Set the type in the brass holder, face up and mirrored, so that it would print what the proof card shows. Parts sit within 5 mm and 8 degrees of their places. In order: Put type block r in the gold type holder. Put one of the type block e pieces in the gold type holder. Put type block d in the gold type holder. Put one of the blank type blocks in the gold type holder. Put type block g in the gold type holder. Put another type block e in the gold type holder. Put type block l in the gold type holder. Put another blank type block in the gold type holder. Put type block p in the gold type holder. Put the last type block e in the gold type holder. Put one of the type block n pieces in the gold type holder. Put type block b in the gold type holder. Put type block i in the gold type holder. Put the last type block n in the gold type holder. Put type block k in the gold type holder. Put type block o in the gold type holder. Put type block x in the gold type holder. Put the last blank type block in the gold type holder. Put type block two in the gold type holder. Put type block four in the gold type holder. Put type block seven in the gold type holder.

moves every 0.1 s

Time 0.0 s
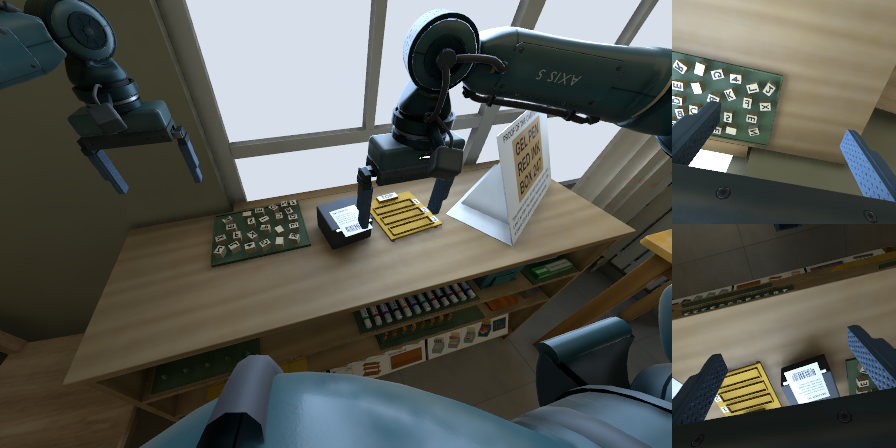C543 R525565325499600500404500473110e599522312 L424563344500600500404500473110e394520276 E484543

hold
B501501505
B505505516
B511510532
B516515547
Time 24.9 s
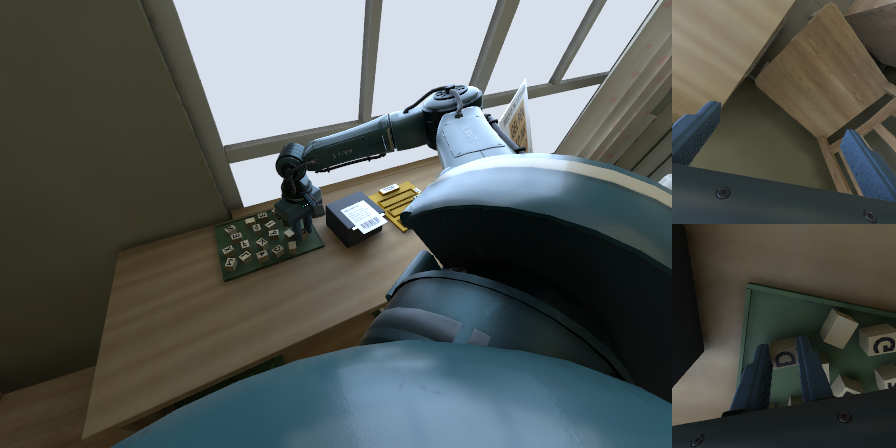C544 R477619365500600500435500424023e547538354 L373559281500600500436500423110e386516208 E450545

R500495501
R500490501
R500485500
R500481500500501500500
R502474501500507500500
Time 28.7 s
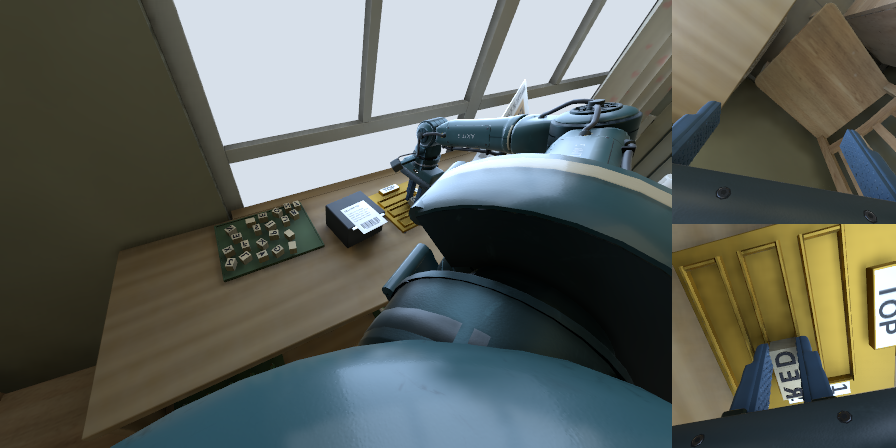C544 R557618398498600500449499586023e587537334 L373559281500600500436500423110e386516208 E450545

hold
R500501500500500500510
R500501500500500500507
hold
hold
R500496500
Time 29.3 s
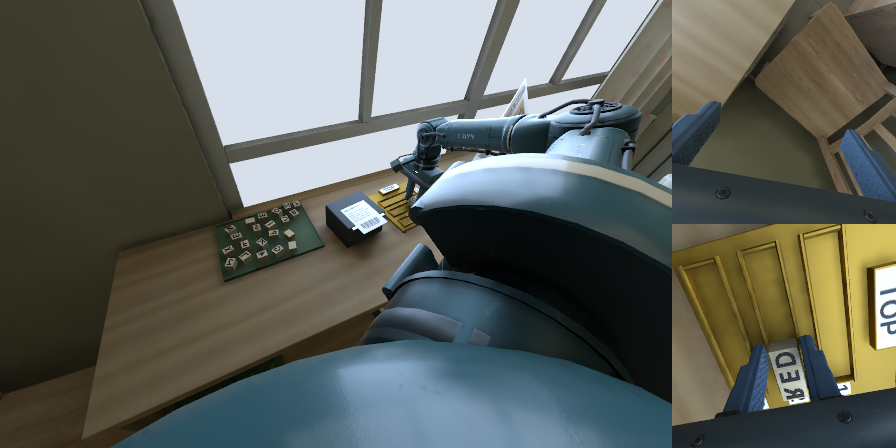C544 R557618398498600500449499586030e587537334 L373559281500600500436500423110e386516208 E450545

R500490500
R496483498
R489479495500502500500
R478476490500503500500
R468474484500504500500
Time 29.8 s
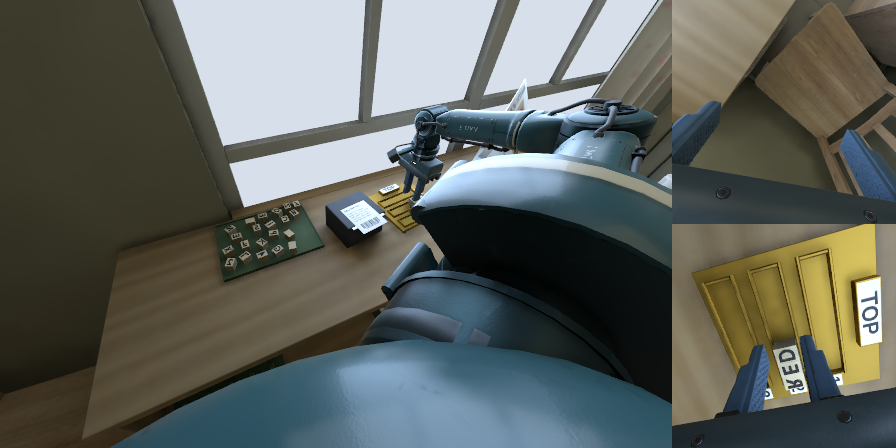C544 R552609396498600501451498587030e589537332 L373559281500600500436500423110e386516208 E450545

R458474479499504500500
R451476476499505499500e493502505
R447479474500505499500
R446482473500505500500
R445487472499505500500
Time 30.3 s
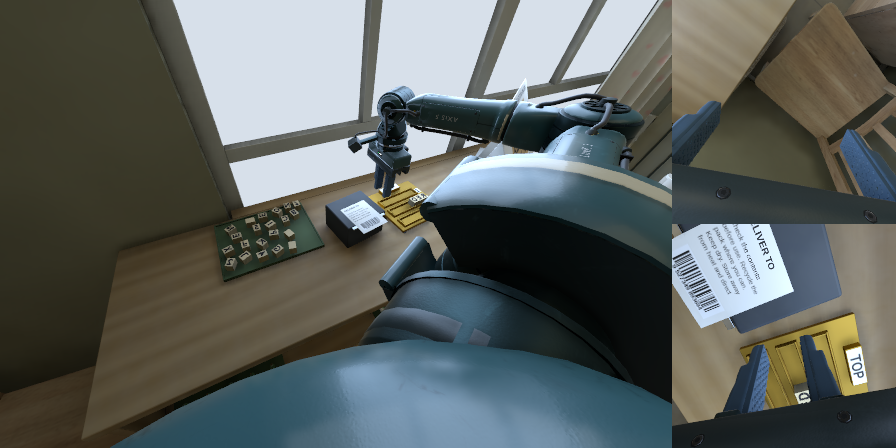C544 R526597383499600501459499591030e586536335 L373559281500600500436500423110e386516208 E450545

R444491472500505500500
R444496472500505500500
R444501472500505500500
R445508472499505500500
R446516473500505500500e457495521
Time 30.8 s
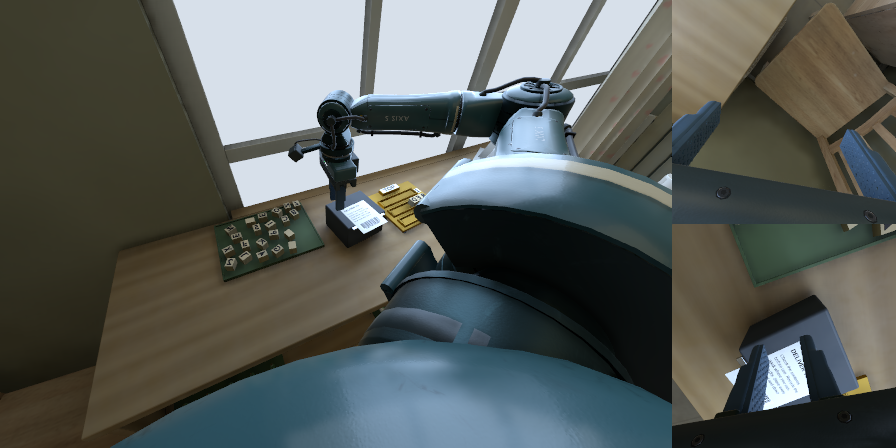C544 R496596368500600501467499594030e569534347 L373559281500600500436500423110e386516208 E450545

R450523475500505500500e456495518
R455528478500505501500
R463528482500504501500
R471526485500503500500
R479520489500503500500
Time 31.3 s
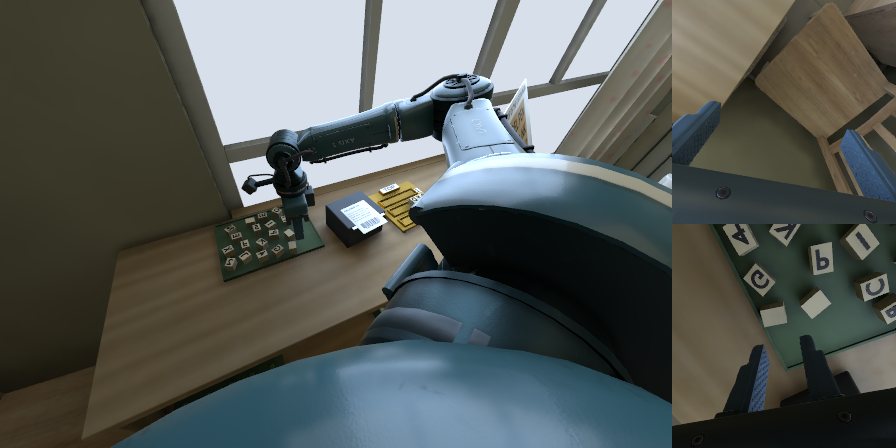C544 R476608357500600501474499597030e547535354 L373559281500600500436500423110e386516208 E450545

R485514493
R491507496500501501500
R497503498
hold
hold
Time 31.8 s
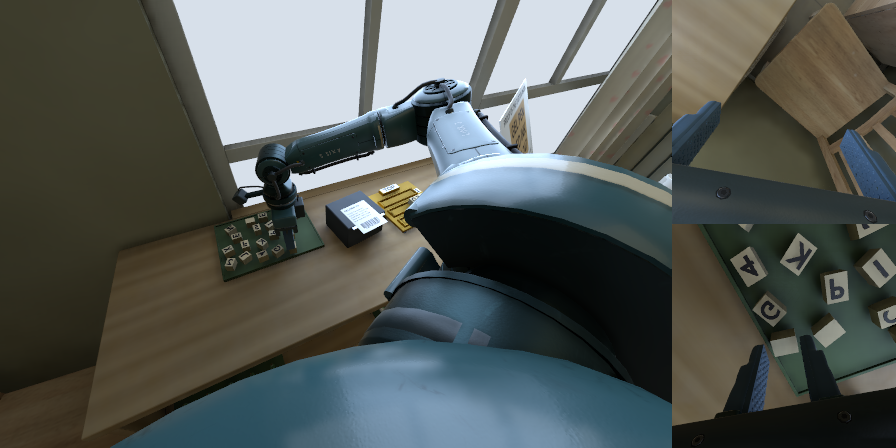C544 R470613354500600500477500597030e542536355 L373559281500600500436500423110e386516208 E450545

hold
hold
hold
R500500501
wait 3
R500503500
R500507499
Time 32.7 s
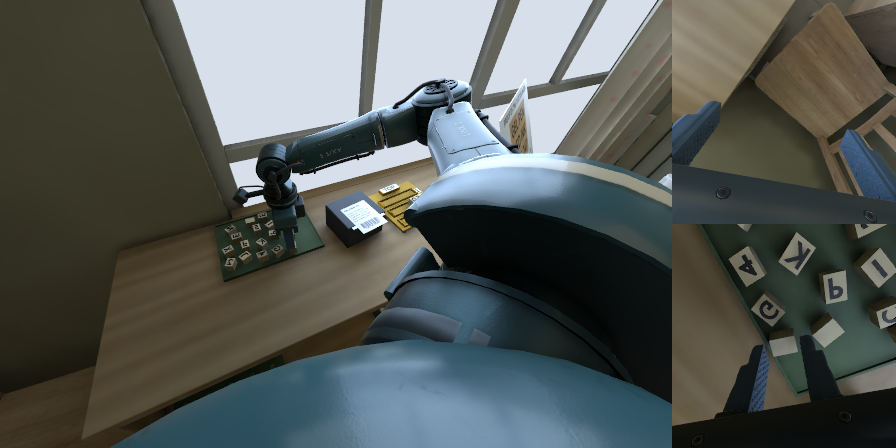C544 R470613354500600500477499597030e542537355 L373559281500600500436500423110e386516208 E450545

R500510499
R500512500
R501510500
R500506500
R500502500500500501500
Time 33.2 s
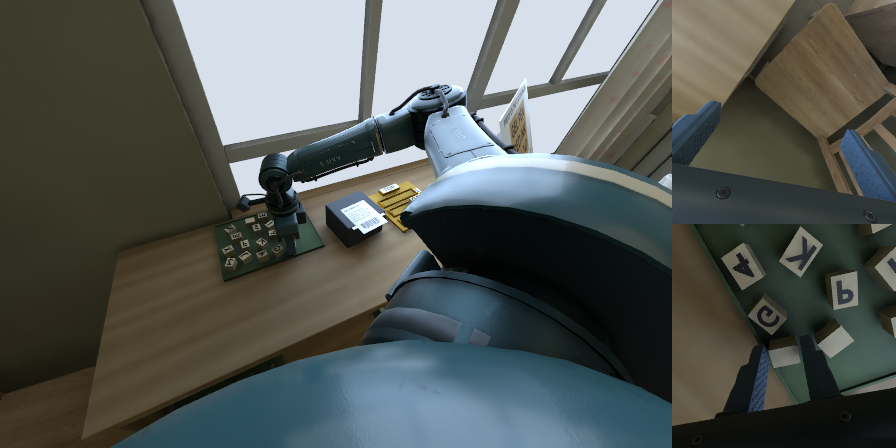C544 R470619354500600500477500597030e541538355 L373559281500600500436500423110e386516208 E450545

hold
hold
R500500500500500500470
hold
hold
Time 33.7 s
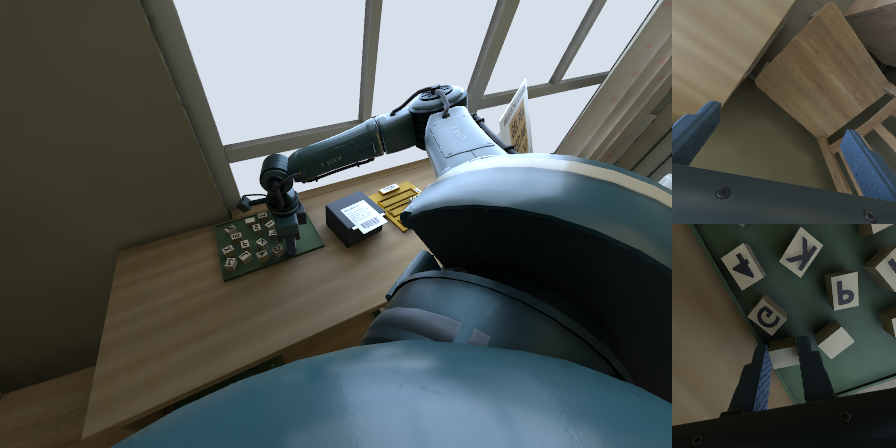C544 R470619354499600500477499597024e542538355 L373559281500600500436500423110e386516208 E450545

hold
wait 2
R500495500
R500490500
R499484501
R501481501
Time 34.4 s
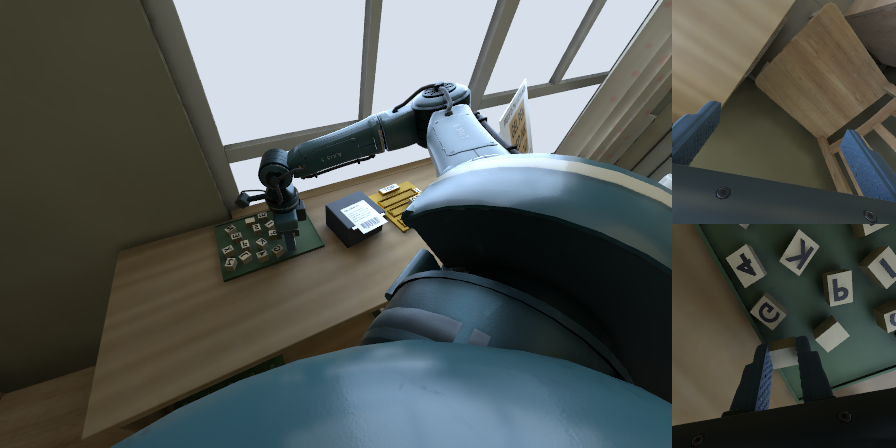C544 R470615354499600500477499597023e542537355 L373559281500600500436500423110e386516208 E450545

R507476503500498500500
R514472507500497500500
R526469514500496500500
R538467519500496499500
R549470524500495499500
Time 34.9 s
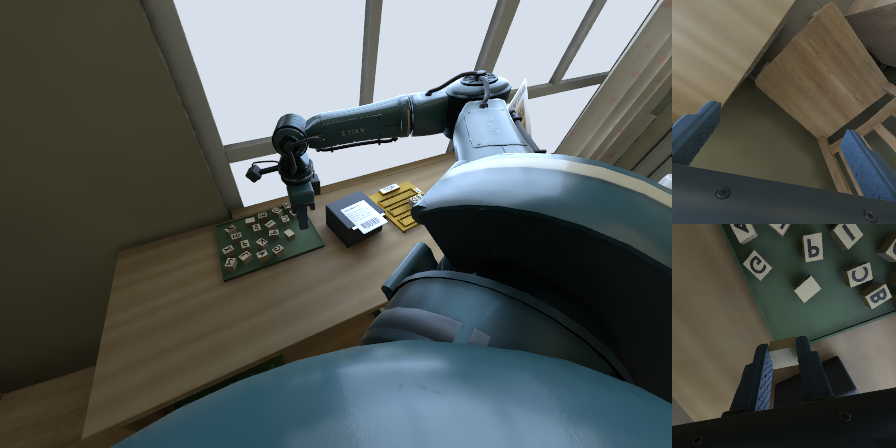C544 R479601359499600501472499596023e556533352 L373559281500600500436500423110e386516208 E450545

R556474528499494500500
R560482530499494500500
R561489530500495499500
R562497531500495499500
R563504531500494499500
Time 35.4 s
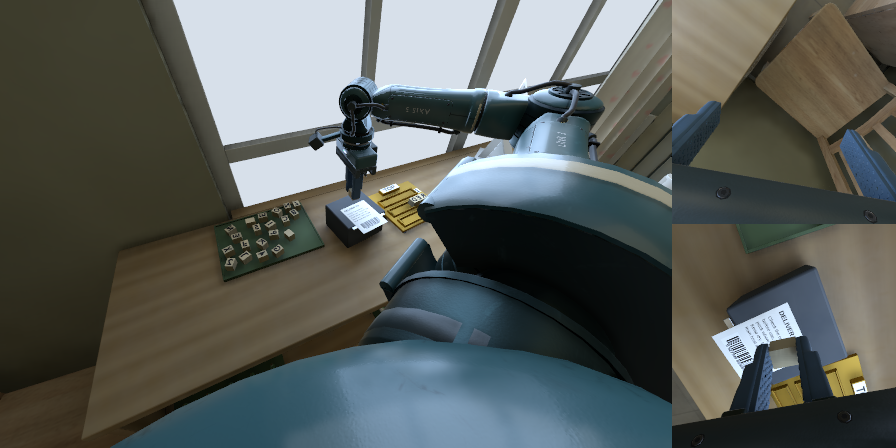C544 R512591376499600500462499592023e580535340 L373559281500600500436500423110e386516208 E450545

R562513530500494500500
R559519530501494500500e520507481 Le500500499
R554524527501494500500
R548527524501495500500
R539527519500496499500
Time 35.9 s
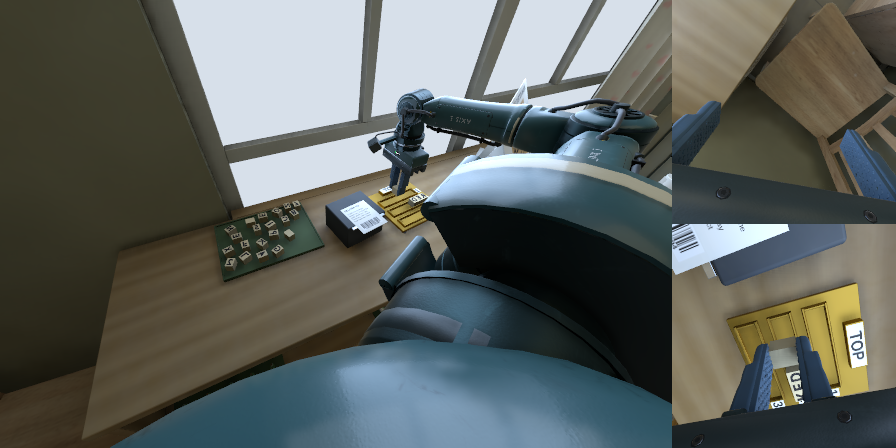C544 R543602391498600500452499588023e589537331 L373559281500600500436500423110e386516208 E450545

R530524515500496499500
R519519510
R512513506501498500500
R505507503
R502502501
